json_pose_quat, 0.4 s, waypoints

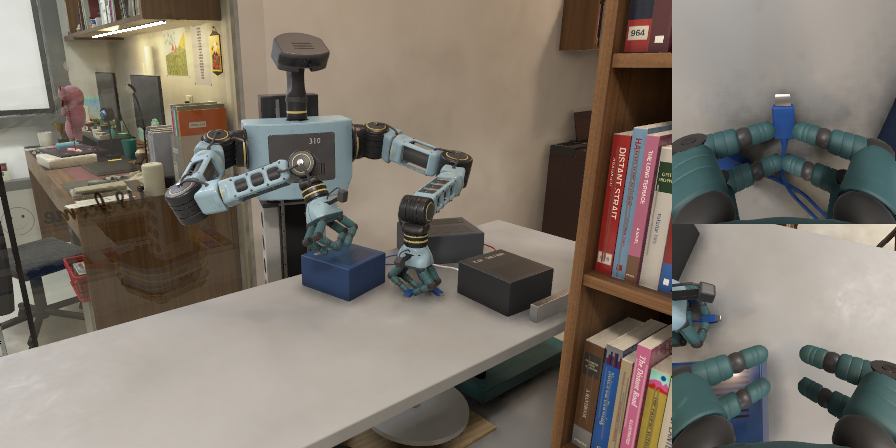R 531 -2 134, 47 24 -85, 53 -85 5, 26, tips 19 -21 109, 19 21 109, -19 21 109, -19 -21 109. L 505 197 -8, 0 0 -100, -78 -62 0, 13, tips 19 14 108, 19 -15 108, -19 -8 109, -19 5 109. Base. Camera 1623 -283 559, -92 23 -30, 25 97 -2
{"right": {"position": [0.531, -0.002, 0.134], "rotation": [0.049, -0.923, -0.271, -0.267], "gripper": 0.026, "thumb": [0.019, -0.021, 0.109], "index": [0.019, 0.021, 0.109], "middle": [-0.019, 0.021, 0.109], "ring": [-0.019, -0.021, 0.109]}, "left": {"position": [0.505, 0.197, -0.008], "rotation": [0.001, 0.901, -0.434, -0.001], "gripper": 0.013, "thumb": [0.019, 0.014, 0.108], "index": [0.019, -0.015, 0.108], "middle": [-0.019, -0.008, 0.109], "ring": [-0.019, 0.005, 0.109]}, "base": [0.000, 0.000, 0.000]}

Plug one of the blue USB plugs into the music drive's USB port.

{"right": {"position": [0.532, -0.002, 0.133], "index": [0.019, 0.021, 0.108], "middle": [-0.019, 0.022, 0.109]}, "left": {"position": [0.505, 0.197, 0.012], "rotation": [0.002, 0.901, -0.434, 0.000], "gripper": 0.000, "thumb": [0.019, -0.004, 0.091], "index": [0.019, 0.011, 0.079], "middle": [-0.019, 0.018, 0.077], "ring": [-0.019, -0.020, 0.076]}}
